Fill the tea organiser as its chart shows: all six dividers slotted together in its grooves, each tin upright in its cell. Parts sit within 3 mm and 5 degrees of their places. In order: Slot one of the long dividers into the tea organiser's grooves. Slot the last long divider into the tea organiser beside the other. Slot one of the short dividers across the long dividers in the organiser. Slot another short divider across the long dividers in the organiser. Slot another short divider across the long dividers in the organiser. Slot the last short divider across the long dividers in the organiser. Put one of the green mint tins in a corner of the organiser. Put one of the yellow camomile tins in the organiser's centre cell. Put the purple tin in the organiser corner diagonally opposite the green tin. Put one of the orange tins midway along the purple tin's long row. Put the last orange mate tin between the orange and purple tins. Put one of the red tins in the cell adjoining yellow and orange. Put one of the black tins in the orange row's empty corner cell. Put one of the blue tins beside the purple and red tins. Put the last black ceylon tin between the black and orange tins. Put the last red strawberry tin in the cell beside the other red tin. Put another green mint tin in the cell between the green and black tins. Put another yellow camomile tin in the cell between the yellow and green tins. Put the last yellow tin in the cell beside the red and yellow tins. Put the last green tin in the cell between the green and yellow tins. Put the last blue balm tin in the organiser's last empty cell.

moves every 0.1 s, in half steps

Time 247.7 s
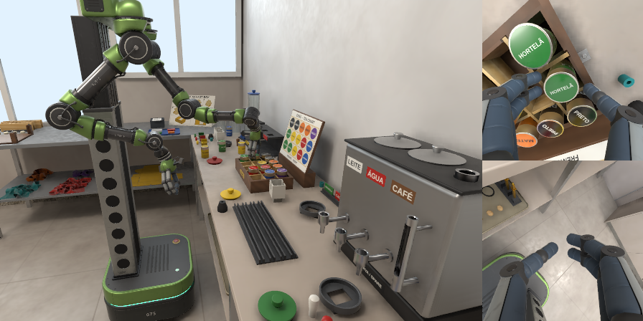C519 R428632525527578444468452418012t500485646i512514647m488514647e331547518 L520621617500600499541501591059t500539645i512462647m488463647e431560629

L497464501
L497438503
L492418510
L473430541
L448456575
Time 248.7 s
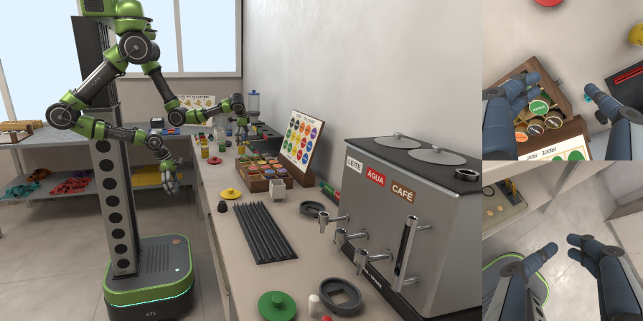C519 R428632525527578444468452418012t500485646i512514647m488514647e331547518 L501606640500600498541501591061t500540645i512461647m488461647e412573640

L384500576
L381500568
L378500565
L376500558502500501500
L375500556
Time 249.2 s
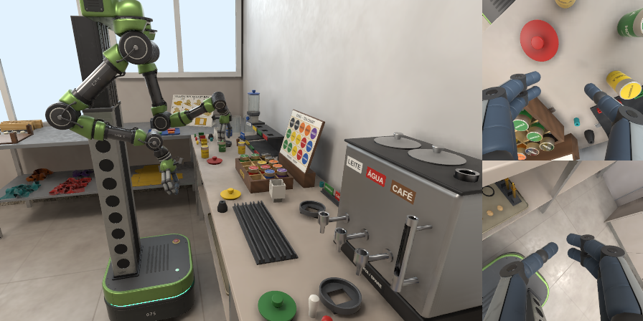C519 R428632525527578444468452418012t500485646i512514647m488514647e331547518 L475606655500600499541501591061t500540645i512461647m488461647e387580646

L372500551
L373502547
L382514541
L399528534
L431540522
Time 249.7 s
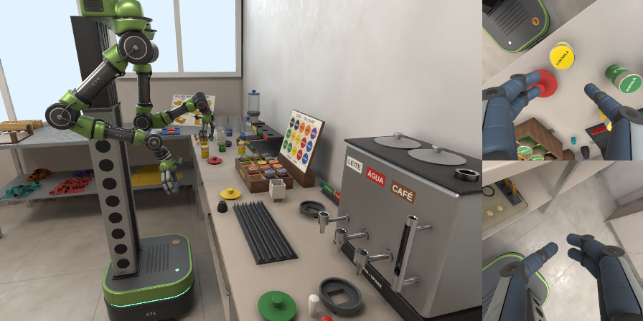C519 R428632525528578444468452418012t500485646i512514647m488514647e331547518 L449608665500600499541501591061t500540645i512461647m488461647e360580647

L462544512
L486532504
hold
hold
hold
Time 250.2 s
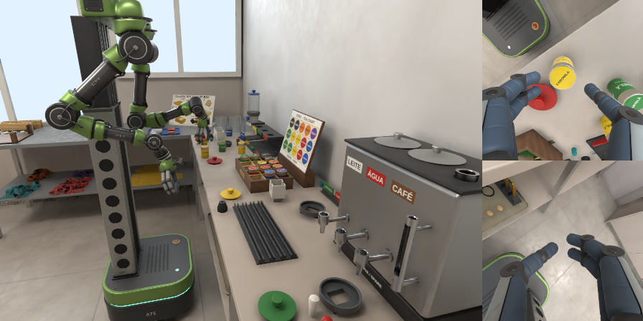C519 R428632525528578444468452418012t500485646i512514647m488514647e331547518 L444614667500600499541501591061t500540645i512461647m488461647e353579646

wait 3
L502500501
hold
L503500499
hold
hold
L500500500
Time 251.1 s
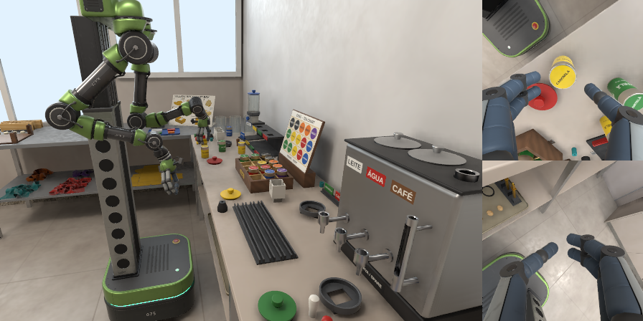C519 R428632525528578444468452418012t500485646i512514647m488514647e331547518 L444614667500600499541501591061t500540645i512461647m488461647e354579646

L499502502
L499512502
L499522502
L499534502
L499540502
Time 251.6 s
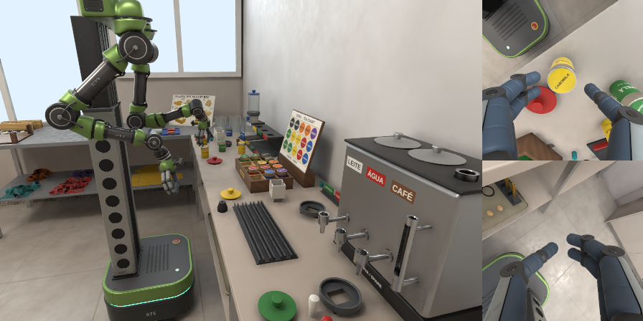C519 R428632525528578444468452418012t500485646i512514647m488514647e331547518 L444619667500600499541501591061t500540645i512461647m488461647e353579646

L499538502
L499532502503500499500
hold
L500510500
L500502500500500500500
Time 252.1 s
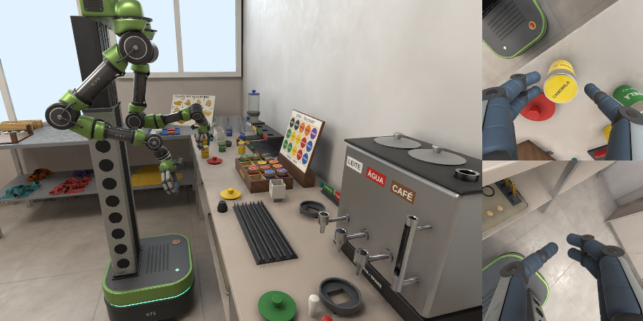C519 R428632525528578444468452418012t500485646i512514647m488514647e331547518 L444624667500600500541499591061t500540645i512461647m488461647e352579646

hold
hold
L500502500t500492500i500508500m500508500
L500504500t500488500i500512500m500512500
L500506500t500488500i500512500m500512500
Lt500499500i500501500m500501500
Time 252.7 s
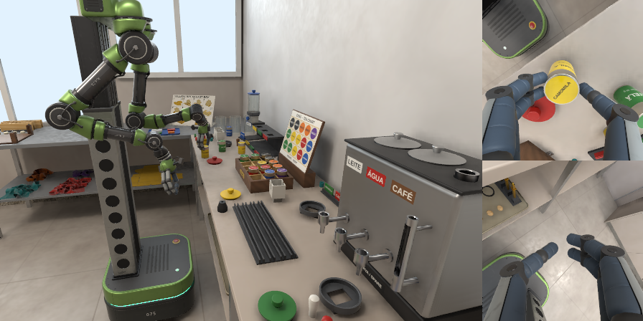C519 R428632525528578444468452418012t500485646i512514647m488514647e331547518 L444624667500600500541500591043t500531646i512471647m488470647e352579646

Lt500496499i500502499m500503499
L500496500t500490497i500507498m500508498
L500482500t500486496i500511497m500511497
L500464500i500510498
L500438500t500486497i500512498m500513497
L502414501
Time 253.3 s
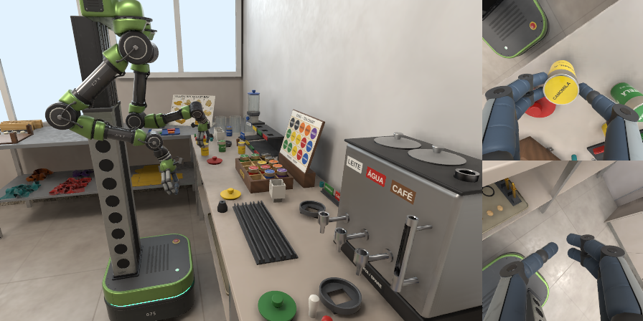C519 R428632525528578444468452418012t500485646i512514647m488514647e331547518 L444619667500600500541500591040t500529644i512472646m488471646e352579646

L507392498
L517380495
L535384485500502500500
L557396476499504502500
L583426463499506502500
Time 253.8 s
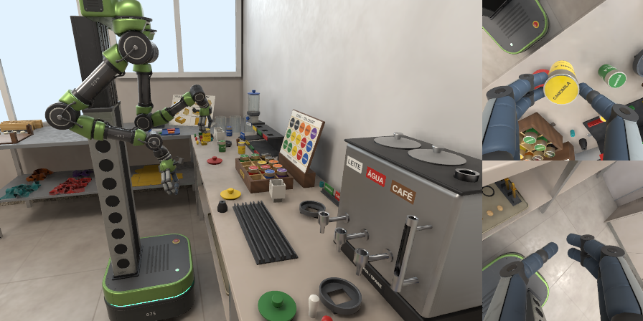C519 R428632525528578444468452418012t500485646i512514647m488514647e331547518 L449595665501600500542499591040t500529645i512472646m488471646e367581647

L603456455499506502500
L611480448500506500500
L615492443500508500500
L615496439498508499500
L614498436498508499500
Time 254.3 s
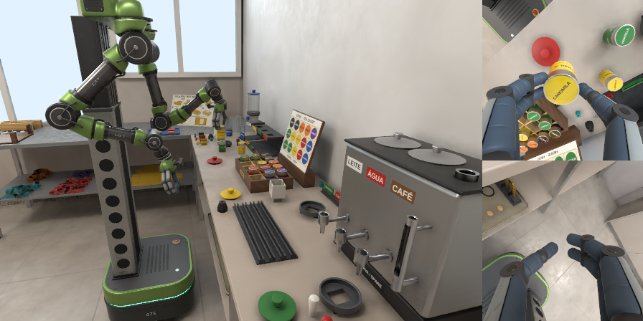C519 R428632525528578444468452418012t500485646i512514647m488514647e331547518 L473590654500600500546500589040t500529645i512472646m488471646e393580645

L610498433499508497500
L607500430501508498500
L605498424501510498500
L600498421499510497500
L596498415499510497500
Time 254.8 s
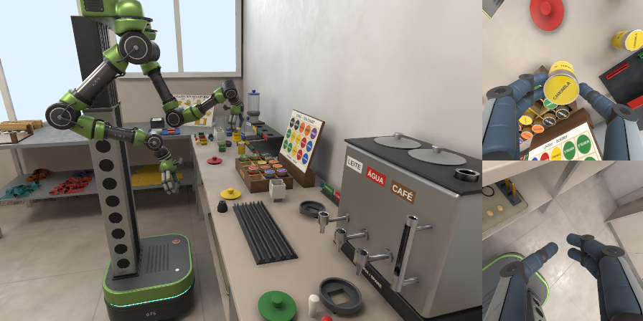C519 R428632525527578444468452418012t500485646i512514647m488514647e331547517 L497590638500600501552500585040t500529645i512472646m488471646e413573639

L592498412499510497500
L586498405498510499500
L581496401498510499500
L573496394499512497500
L567500394499512497500
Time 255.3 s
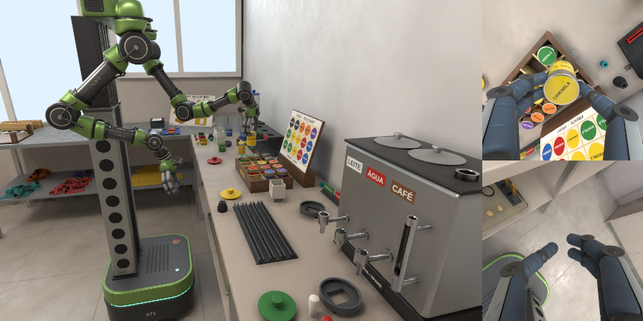C519 R428632525527578444468452418012t500485646i512514647m488514647e331547518 L516590617500600500559500581040t500529645i512472646m488471646e429562629

L552520406501510498500
L537540426501508498500
L520552454
L507548479
L499532496498500499500
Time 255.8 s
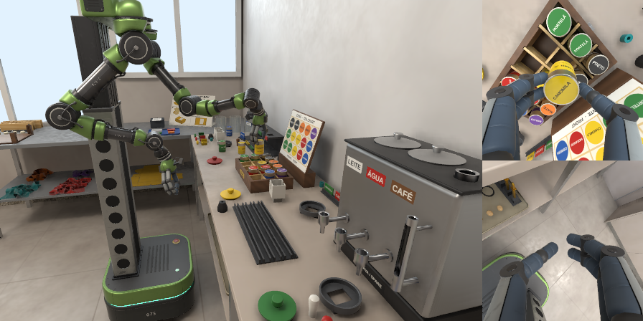C519 R428632525527578444468452418012t500485646i512514647m488514647e331547518 L525598602500600501563499578040t500529645i512472646m488471646e435554621

L497514501
hold
hold
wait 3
L495496502
hold
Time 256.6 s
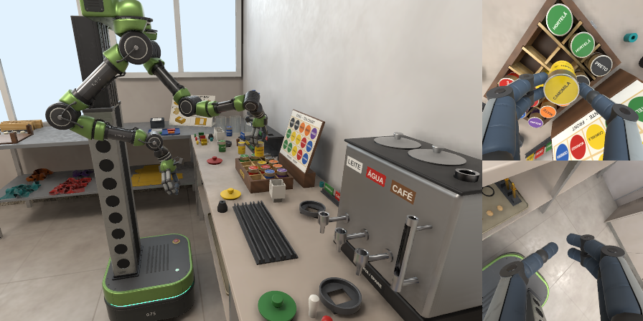C519 R428632525527578444468452418012t500485646i512514647m488514647e331547518 L525600602500600500563500578040t500529645i512472646m488471646e435555622

L495496502
hold
hold
L497514503
L495530502499500502500
L495550502
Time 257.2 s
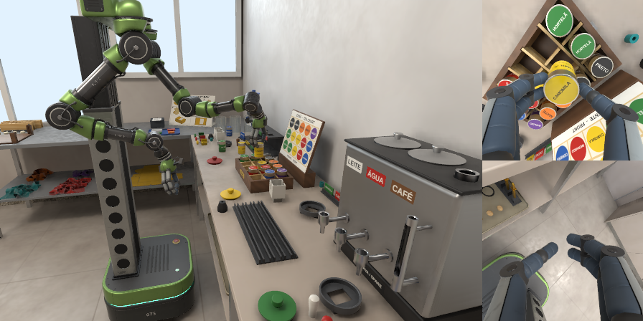C519 R428632525527578444468452418012t500485646i512514647m488514647e331547518 L524602602500600500563500578040t500529645i512472646m488471646e434555622

L497562501
L497570501
L497572501
L497564501
L497552501
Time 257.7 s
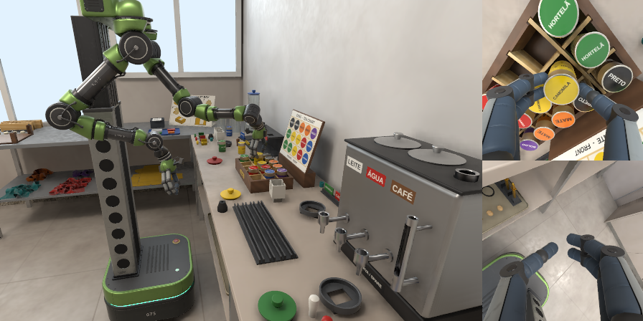C519 R428632525527578444468452418012t500485646i512514647m488514647e331547518 L524616602499600500563501578040t500529645i512472646m488471646e434555622

L497536501
L497524501
L497512501
hold
L497500501
